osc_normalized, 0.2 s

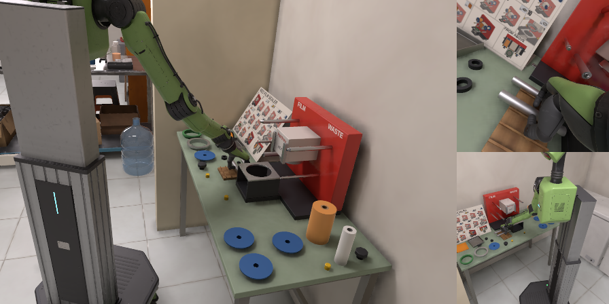R 358 -534 19, 5 3 -100, 49 -87 0, 10, tips 17 29 106, 18 64 107, 6 43 74, -10 40 66. Base. Camera -978 -714 775, 88 15 -44, 21 -98 8

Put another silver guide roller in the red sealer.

[0.000, 0.000, -0.028, 0.004, -0.007, 0.000, 0.82, 0.000, 0.000, 0.000, 0.001, 0.004, 0.004, 0.000, 0.004, 0.003, 0.000, 0.000, 0.000, 0.000, 0.000, 0.000]
